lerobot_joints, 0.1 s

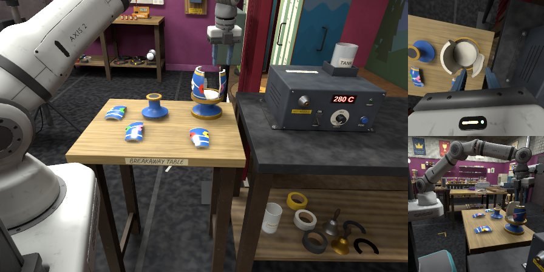R joints 52 50 53 5 71 -53, 518 -560 220, 12 -3 -99, -1 -100 3, 43. Torso joints 544. Camera -360 -228 465, 82 -26 -52, -28 -96 4
{"j1.pos": 52.2, "j2.pos": 50.4, "j3.pos": 52.8, "j4.pos": 4.9, "j5.pos": 71.2, "j6.pos": -52.9, "grip.pos": 39, "t1.pos": 543.6}

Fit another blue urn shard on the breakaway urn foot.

{"j1.pos": 49.4, "j2.pos": 50.8, "j3.pos": 52.7, "j4.pos": -4.6, "j5.pos": 71.4, "j6.pos": -31.4, "grip.pos": 34, "t1.pos": 543.7}
